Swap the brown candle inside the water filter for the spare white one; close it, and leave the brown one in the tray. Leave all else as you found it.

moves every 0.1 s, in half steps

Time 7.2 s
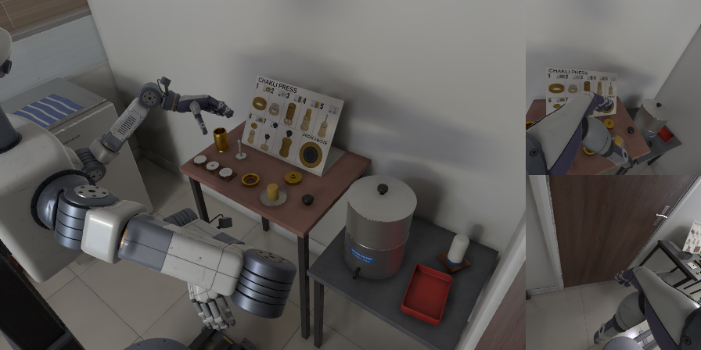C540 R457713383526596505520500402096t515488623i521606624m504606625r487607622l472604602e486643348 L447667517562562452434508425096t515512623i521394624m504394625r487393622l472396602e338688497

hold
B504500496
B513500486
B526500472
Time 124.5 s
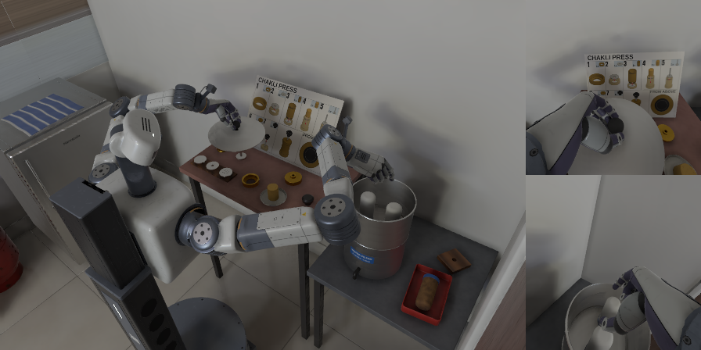C540 R574709485543589513577471444039t515510624i515584626m506543574r490541565l478540558e528675410 L456695555551584481465500406024t516474624i521433625m504435626r488443620l472438610e352685573

R490494512r500499501
R497498503501498498500l501499501
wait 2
Lt503475492
B500500499
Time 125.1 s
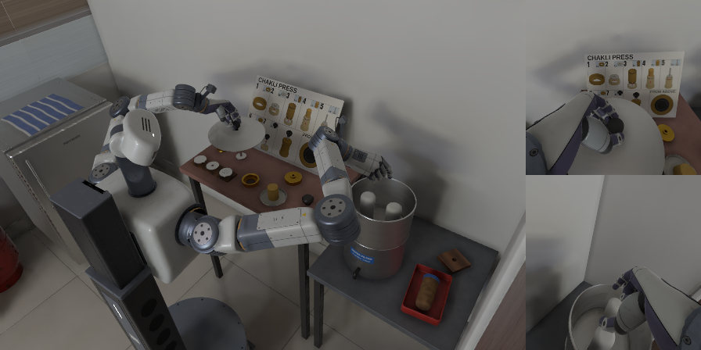C540 R573708486544588515578470445039t515510624i515584626m506543574r490540566l479539560e528675410 L456695554551584481465500406024t516474624i521433625m504435626r488443620l472438610e352685573

B500500493
R500500500 B500500480
B500500465
B500500452
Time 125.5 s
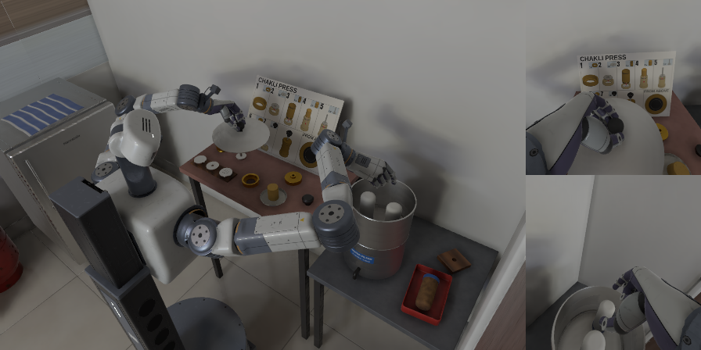C540 R574708479545588513576470442039t515510624i515584626m506543574r490540566l479539559e526675403 L460695552550584479461500408024t515474624i521433625m504435626r488443620l472438610e359685575

B500500442
B500500433
B500500428
B500500426
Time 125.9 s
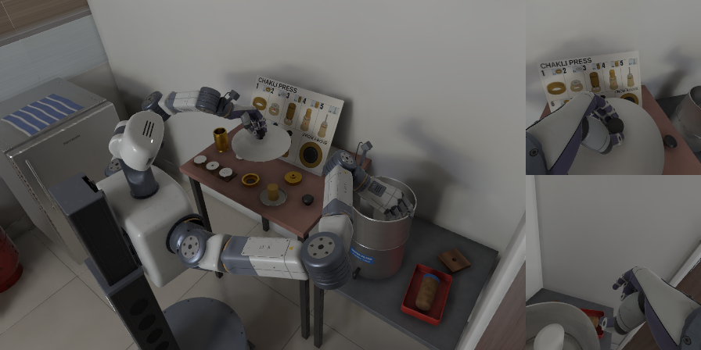C540 R578708440547588503562470427039t515510624i515584626m506543574r490540566l479539559e516675377 L482695535545584469443500418024t515474624i521433625m504435626r488443620l472438610e386685578

B500500428
B500500433
B500500440
B500500450
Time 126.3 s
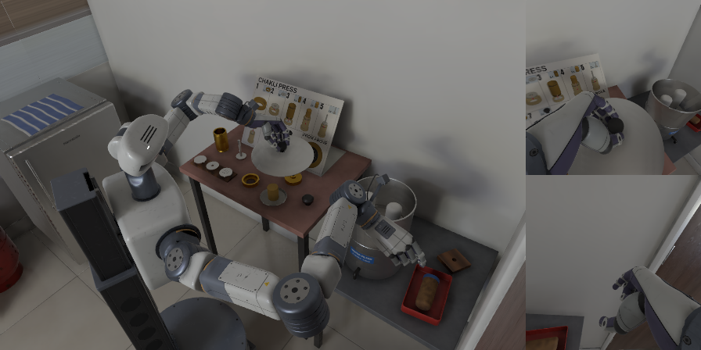C540 R574708402546588494546470416039t515510624i515584626m506543574r490540566l479539559e500675353 L499695514537584461427500431024t515474624i521433625m504435626r488443620l472438610e414685577

B500500461
B500500474
B500500489
hold
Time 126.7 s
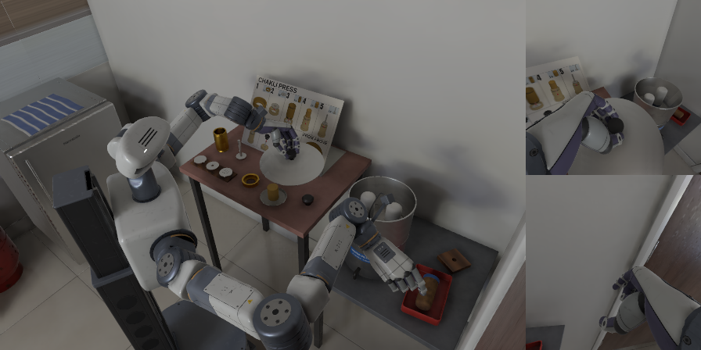C540 R570708386546588490539470413039t515510624i515584626m506543574r490540566l479539559e492675344 L505695505534584458422500438024t515474624i521433625m504435626r488443620l472438610e425685574

hold
L517500494 B500500499
L539502484
L564506475498500501500
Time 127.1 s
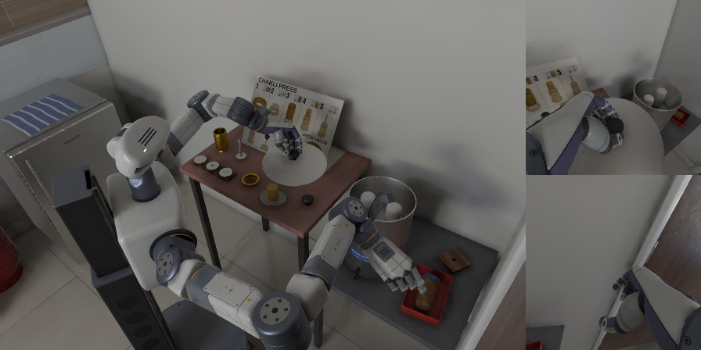C540 R570708387546588490539470413039t515510624i515584626m506543574r490540566l479539559e492675344 L507695504534584457422500438024t515474624i521433625m504435626r488443620l472438610e428685573

L577506471
L590508466498500499500
L603508460496500499500
L609510459496498499500e568498437
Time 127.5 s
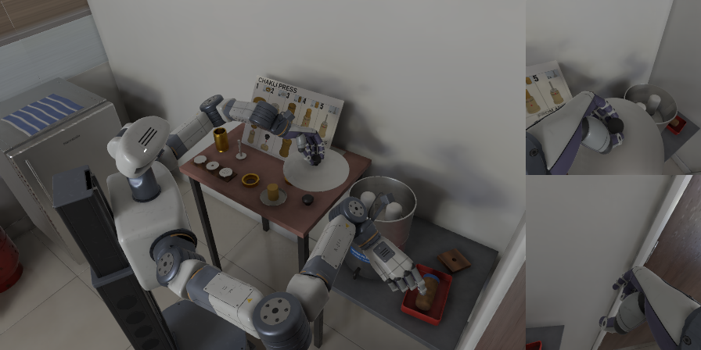C540 R570708387546588490538470413039t515510624i515584626m506543574r490540566l479539559e492675345 L527697497534583455422498438024t515474624i521433625m504435626r488443620l472438610e441686563

L609510459e565496431
L607508459497498497500e563498425
L607508459e560502420
L607508459495500497500t502475492r501499501e556500415
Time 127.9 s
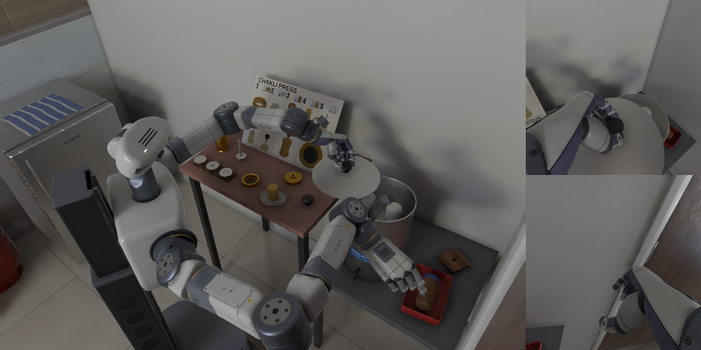C540 R570708387546588490538470413039t515510624i515584626m506543574r490540566l479539559e492675344 L550699488534582454422497437024t515474624i521433625m504435626r488443620l472438610e455685547

L599512461
L583518468
L564526475499498498500
L547534483
